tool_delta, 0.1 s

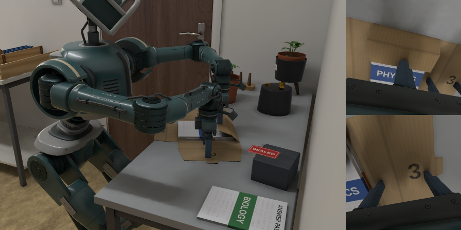R 125 555 1050, 1 100 0, -1 0 -100, 90. L 187 513 1197, 2 100 -2, -2 -2 -100, 0. Base. Camera 569, 0 38 92, 100 -1 0

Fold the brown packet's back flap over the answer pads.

R501501510500500501501 L498500517500499500501 B500500500
